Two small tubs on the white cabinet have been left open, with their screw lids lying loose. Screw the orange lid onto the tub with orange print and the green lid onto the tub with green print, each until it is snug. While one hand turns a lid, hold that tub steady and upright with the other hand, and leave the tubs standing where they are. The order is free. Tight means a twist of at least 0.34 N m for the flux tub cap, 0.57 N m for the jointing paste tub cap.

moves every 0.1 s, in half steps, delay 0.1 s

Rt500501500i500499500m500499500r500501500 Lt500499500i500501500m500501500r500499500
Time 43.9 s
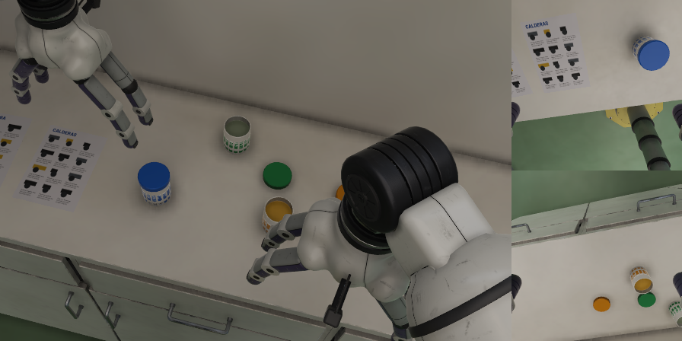C559 R544697316500600500408500539202t530383735i529616735m471616735r471384735e597635213 L431711409500600500592500461202t529617735i529383734m471383734r471617734e326638357

Rt500512500i500488500m500488500r500512500 L498502500504504498500t500488500i500512500m500512500r500488500
L496506498510512495500i500512500m500512500r500488500
Rt500510499i500489499m500489499r500510499 L492514497519526490500t500490500i500511500m500511500r500489500
Rt500506499i500490499m500490499r500510499 L486522498528538483500t500494500i500511500m500511500r500489500
Rt500505500i500489500m500489500r500511500 L484524500530542479500t500495500i500511500m500511500r500489500
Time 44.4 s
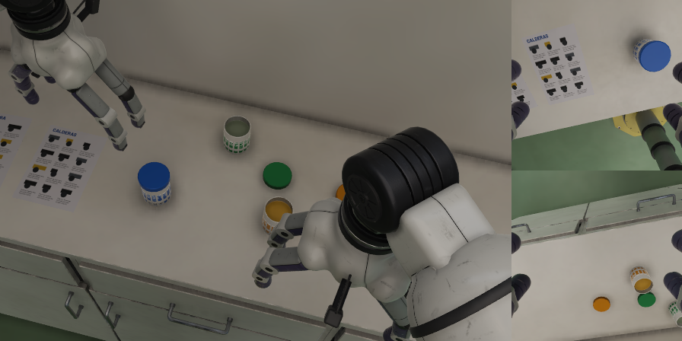C559 R544697316500600500408500539179t530397734i529602735m471602735r471398735e597635213 L431713409505599509586500449181t529603735i529397735m471397735r471603735e320642356

Rt500506500i500488500m500488500r500512500 L486522500524536479500t500495500i500511500m500511500r500489500
Rt500508500i500488500m500488500r500512500 L490518501518530482500t500493500i500511500m500511500r500489500
Rt500508500i500488500m500488500r500512500 L492516499516526484500t500492500i500511500m500511500r500489500
R500500500t500508500i500488500m500488500r500512500 L490516499514524484500t500491500i500511500m500511500r500489500
R496500504500496500500t500508500i500488500m500488500r500512500 L494514501511518487500t500491500i500511500m500511500r500489500
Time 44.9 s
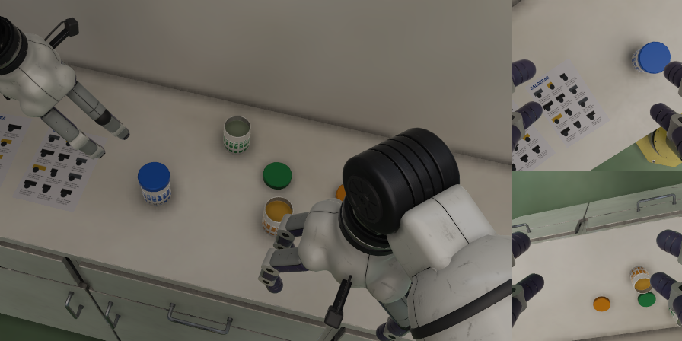C559 R544697316500600500408500539149t530409734i529583734m471583734r471417734e597635213 L428718409527593525567500426151t529592735i529416735m471416735r471584735e299673358

R497502506500494498500t500509500i500495500m500495500r500511500 L498512502505512491500t500491500i500511500m500511500r500489500
R501504506498492498500t500510500i500495500m500495500r500505500 L500510502503510494500t500491500i500512500m500512500r500488500
R498504504498492500500t500510500i500496500m500496500r500503500 L498510500503510494500t500491500i500512500m500512500r500488500
R495504507500492500500t500510500i500496500m500496500 L496512502505512493500t500491500i500512500m500512500r500488500
R497504506500494500500t500502500i500493500m500493500r500508500 L498512502505512493500t500490500i500511500m500511500r500489500e526610531
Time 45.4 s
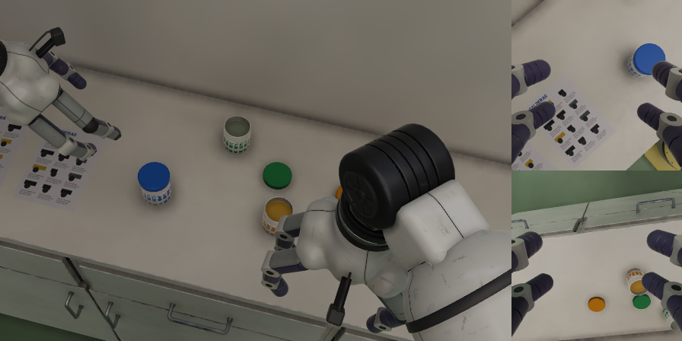C559 R543698318500600500406500533123t530424734i529572734m471572734r471428734e597636215 L428720410540588526557499418118t529577735i529434735m471434735r471566735e295703365

R498502504500494500500t500499500i500499500m500499500r500501500 L500510500505510493500t500490500i500505500m500505500r500495500e542616536
R498502504500494500500t500504500i500494500m500494500r500505500 L502510500506510495500t500489500i500503500m500503500r500497500e541604530
R497506506500492500500t500504500i500502500m500502500r500497500 L502514502506510495500t500489500e536584518
R488512523498466500500 L527526503505510491500t500497499i500508499m500508499r500492499e533574510
R477524549496434500500e481536564 L563544503507510487500t500499500i500501500m500501500r500499500
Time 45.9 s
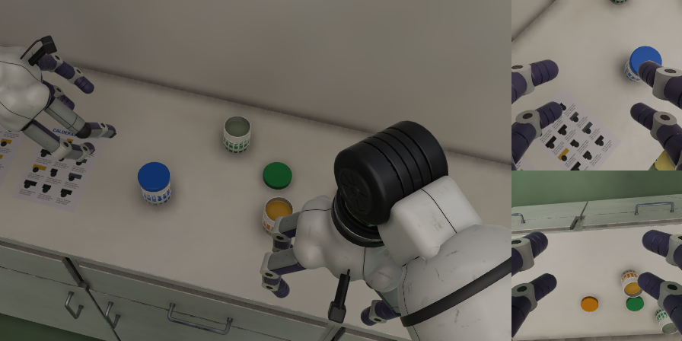C559 R543699319500600500403500526113t530429734i529568734m471568734r471432734e597637217 L429722410550582527547500412093t529560735i529442735m471441735r471558735e306737373

R478532555494434501500e475536569 L569544506505506491500t500498500
R484524536496458498500 L549526503502498498500
R490508515498476498500 L528502497500492502500
R491506509500482498500 L522498496498490502500
R494512517500482498500 L525506503498492500500e503464508
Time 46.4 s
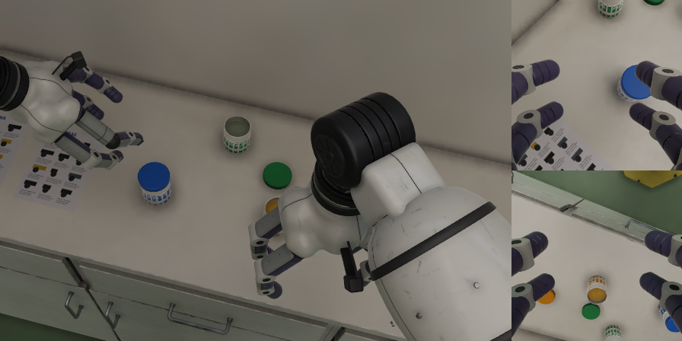C559 R538703328501600495402500483115t530429734i529570734m471570734r471430734e592644230 L443729410552580529547501412090t529558735i529443735m471443735r471557735e309739375

R494512519500480498500 L527508503496492500500e520492518
R492506515498480498500 L526504499498492500500
R492506515498482498500 L526502499498492502500
R494510515498482500500 L524506501496492502500e537502524
R494510515498482500500 L526506501496492502500
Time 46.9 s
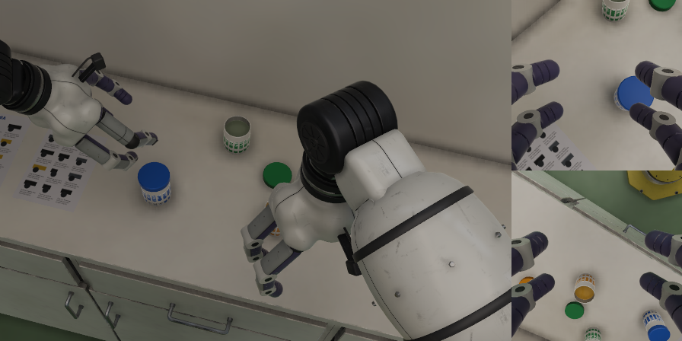C559 R537706332503600493406500465115t530429734i529570734m471570734r471430734e588647236 L449731411548582531554500416090t529558735i529443735m471443735r471557735e315734380

R492510517498476498500 L532508500496490504500
R487512524495468494500e469506528 L542510501495484507500
R485518530493462493500e460508537 L555512502493480509500
R483520530493460493500e458510539 L559512502493480511500
R483518528493458493500e458512537 L560510499495480511500
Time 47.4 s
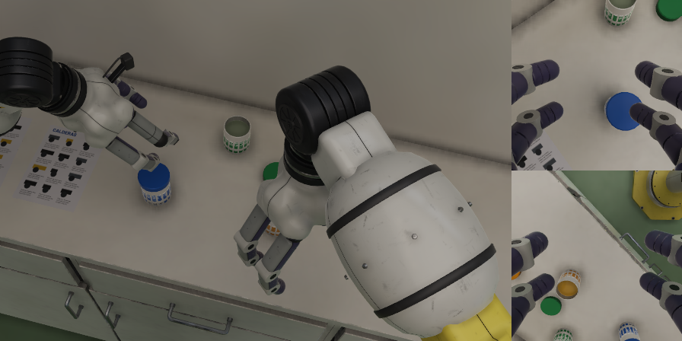C559 R534709338507599489419499441115t530429734i529570734m471570734r471430734e582650243 L459733411539586532565499424090t529558735i529442735m471442735r471557735e334738390

R481520528495456490500e456510535 L564510499493478509500e613496536
R481520528494454487500e453508533 L566512501491476509500e594470530
R479522528494450485500e451506532 L573514502491474511500e579444527
R479522526494448483500e448494524 L577514502489474509500e573432522
R477526527496442478500e437466509 L589516500487470507500e583430519
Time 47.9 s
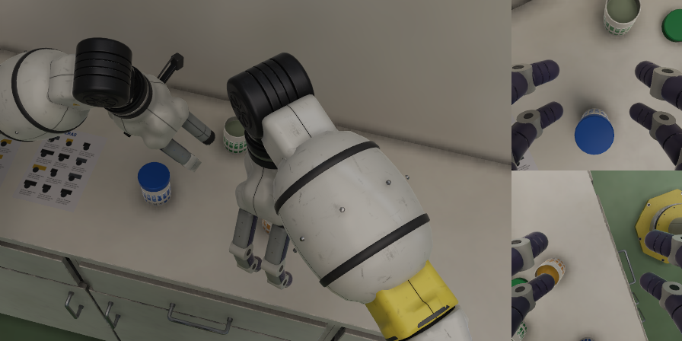C559 R530714345521597487451498413115t530429734i529570734m471570734r471430734e569654254 L476737412523592532580501440090t529558735i529442735m471442735r471557735e362733399

R475528531495434474500e436456501 L601520503483466508500e596430516
R471532531498426468500e458480507 L613524504481460506500e614436510
R473534533504422463500e495516513 L621524505478458504500e621448501
R468538542510418461500e511528513 L631528504476454503500e628460494
R470536554514420460500e513516505 L631528506476454501500e617448487
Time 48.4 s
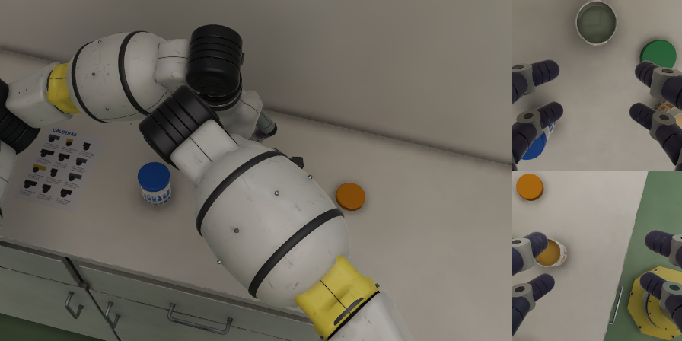C559 R524721354549587505513499401116t530429734i529571734m471571734r471430734e557651258 L503743412504598518596502473090t529558735i529442735m471442735r471557735e392716402

R468532560520424462500e513492491 L619526505480458498500e591432482
R469532562524426463500e522484481 L603522505483464496500e566428481
R471534562531426466500 L581516503489472491500e543442485
R477536563535426470500 L555512506493480491500e515458490
R478536559539426474500 L527506505497490490500e496480498
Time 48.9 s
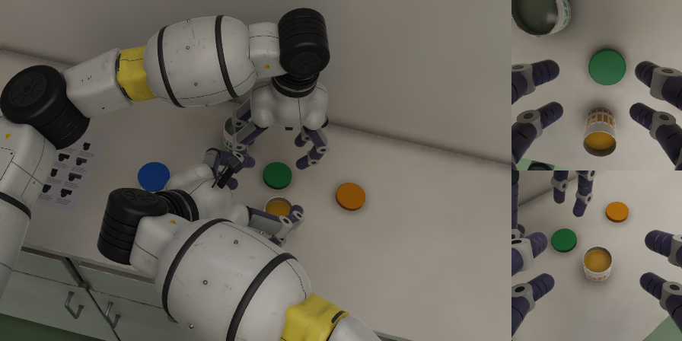C559 R518728371558565550566498425116t530429734i529571734m471571734r471429734e560651257 L528748412496600501600504504090t529558735i529442735m471442735r471558735e419699397

R477534551542428477500e553476456 Le484494504
R482534540541434485500e537466456
R485528530537442490500e524468463
R492526519528454495500e528492477
R495518511516470498500e533510488
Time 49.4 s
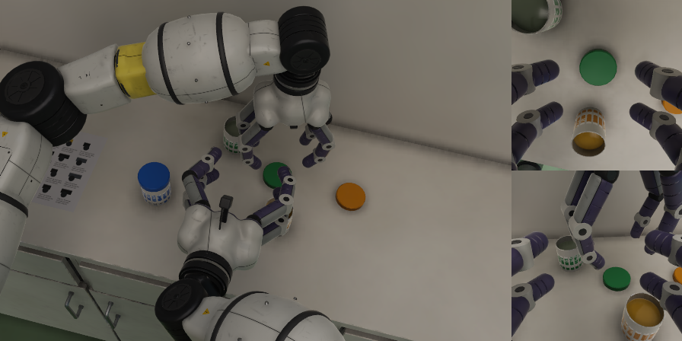C559 R511735387523526594597499477116t530429734i529571734m471571734r471429734e568646249 L531749412500600500600500508090t529558735i529442735m471442735r471558735e419696397

R496512504508484501500e532516495
R500504500502492502500
hold
hold
L500504500t500499500i500501500m500501500r500499500
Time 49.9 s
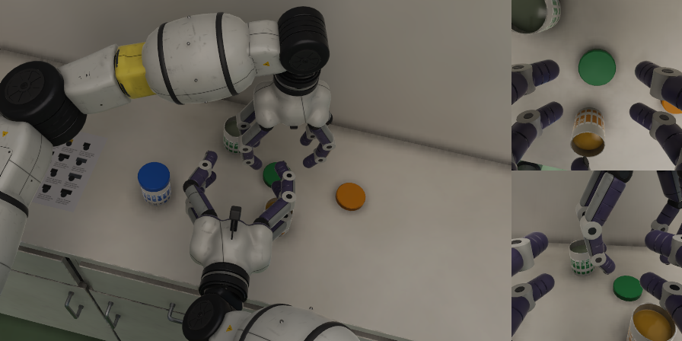C559 R510737388512521597599500487116t530430734i529571734m471571734r471429734e574648247 L531749412500600500600500508090t529558735i529442735m471442735r471558735e419696397

L502522500t500495500i500505500m500505500r500495500e494494501
L502546500e486490502
L500570500t500495500i500505500m500505500r500495500
L500586500t500495500i500505500m500505500r500495500
R498500502 L500584502t500495500i500505500m500505500r500495500
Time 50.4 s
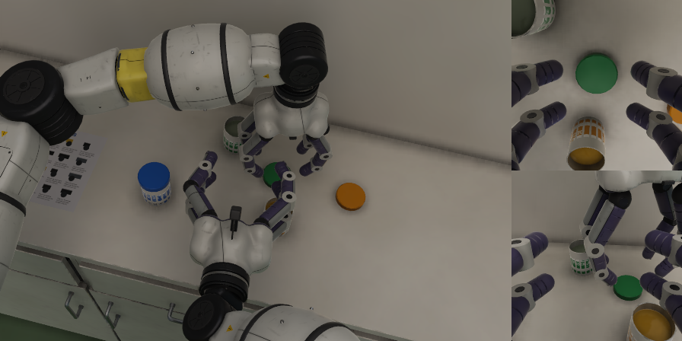C559 R510737388512521597599500487116t530430734i529571734m471571734r471429734e574648247 L532760412500600500600500508079t529552735i529448735m471448735r471552735e417696397

L500568502t500495500i500505500m500505500r500495500
L500544500t500494500i500506500m500506500r500494500
L500526498t500494500i500506500m500506500r500494500
L500512500t500494500i500506500m500506500r500494500
Lt500494500i500505500m500506500r500495500
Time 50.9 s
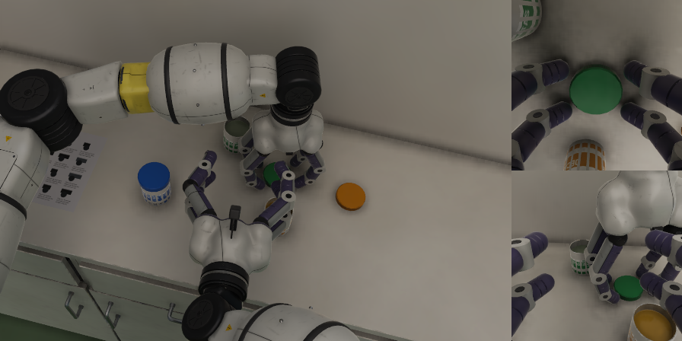C559 R510736388512521597599500487116t530430734i529571734m471571734r471429734e573648247 L532772412500600500600500508062t529543735i529455735m471455735r471545735e416704398

Lt500494500i500505500m500506500r500495500
Lt500494500i500505500m500505500r500495500
Lt500495500i500505500m500505500r500495500
Lt500495500i500505500m500505500r500495500
Lt500495500i500505500m500505500r500495500
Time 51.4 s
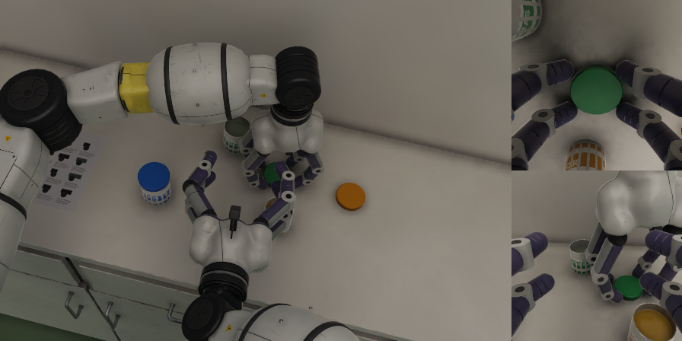C559 R510737388512521597599500487116t530430734i529571734m471571734r471429734e573648247 L532772412500600500600500508048t529534735i529460735m471463735r471538735e416704398

Lt500495500i500505500m500505500r500495500
Lt500500499i500505500m500501500r500495500
Lt500501500i500505500r500495500
Lt500497499i500503499m500504499r500497499
Lt500492498i500506498m500509498r500492498
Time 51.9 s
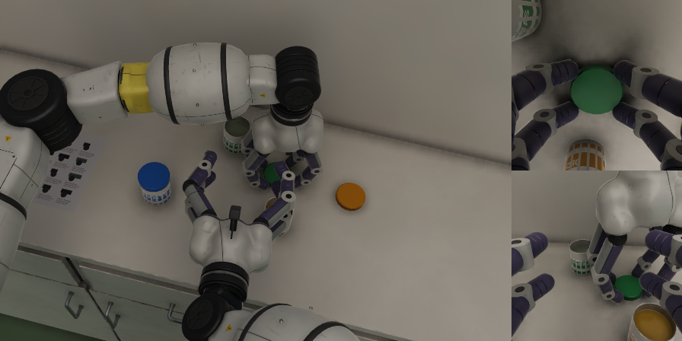C559 R510737388512521597599500487116t530430734i529571734m471571734r471429734e573648247 L532772412500600500600500508041t530532735i529466735m471464735r471534735e416704398

Lt500489497i500511496m500514496r500487496
Lt500490497i500513496m500515496r500486496
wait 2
Rt500512500i500488500m500488500r500512500 L498492500
L494472503
Rt500512500i500488500m500488500r500512500 L491432507
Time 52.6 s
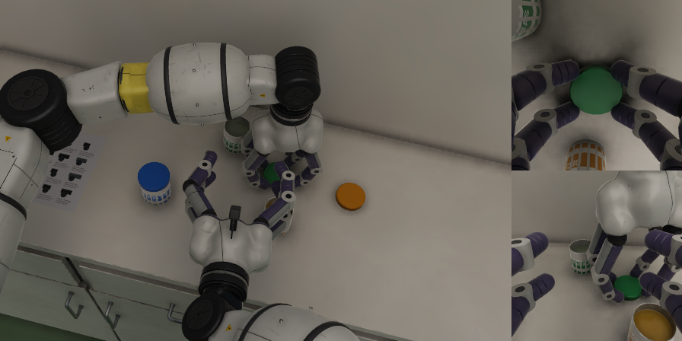C559 R510737388512521597599500487110t530432734i529568734m471568734r471432734e573648247 L532772412500600500600500508036t530528734i529467734m471465734r471532734e416704398

Rt500503500i500496500m500496500r500504500 L487400511
Rt500510498i500485498m500485498r500515498 L485382514
Rt500503500i500495500m500495500r500505500 L484384516500494502500
Rt500511499i500486498m500486498r500514498 L476392523500470502500e494426487
Rt500497501i500505501m500505501r500495501 L467408530500442502500e482420486
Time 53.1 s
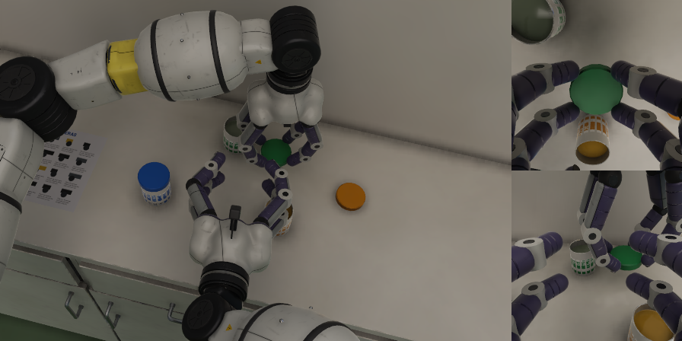C559 R510737388512521597599500487076t530448733i529550733m471550733r471450733e573648247 L528748415501600500600499510036t530528734i529467734m471465734r471532734e415693397

R493504511 L460436535500420502500e475442491
R485514526 L458464537500410500500
R475528551 L458484539500404500500
R469538570 L458490537500404500500
R473552579 L461494532500404502500
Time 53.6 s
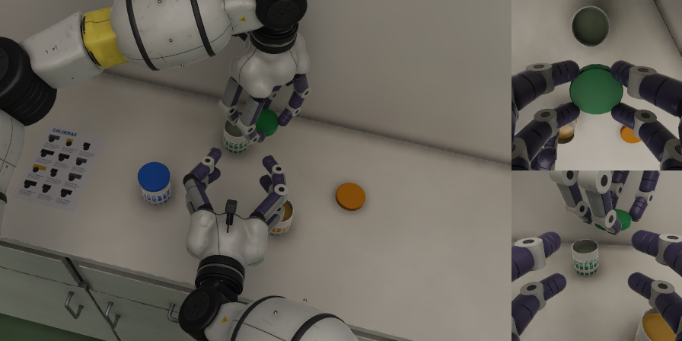C559 R508739393512521597599500487083t530446734i529554734m471554734r471446734e570651251 L519733424501600500570499572036t530528734i529467734m471465734r471532734e408681396

R485564582 L463498532500404502500
R495564581e491588549 L469502530500408500500
R501558578e513606543 L473504525500412500500
R509552578e530620533 L478510521500416502500
R513554581e519616530 L482520516500412502500
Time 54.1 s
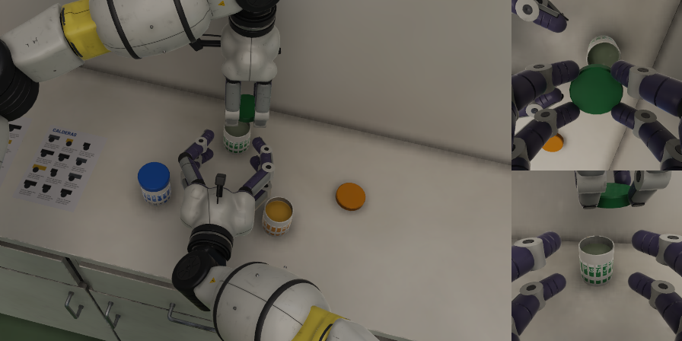C559 R504754414513521597599500486084t530445734i529555734m471555734r471445734e564671265 L510733432500600500492500600036t530528734i529467734m471465734r471532734e401680397

R512546573e515604523 L487532511500410500500
R509536559e512592517 L491538507500408500500e482504502
R509526541e511574511 L496542502500414500500
R507518527e507552507 L500540502500424500500
R504510514e510532501 L498534500500442498500
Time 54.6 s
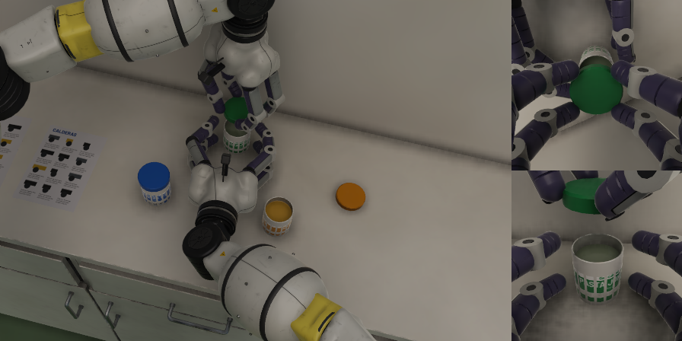C559 R506765432513522597599500486084t530445734i529555734m471555734r471445734e565695271 L507741435499600501421499561036t530528734i529467734m471465734r471532734e398681397

L498520500500464498500
L500508498498482498500
hold
hold
L500500500500500500500
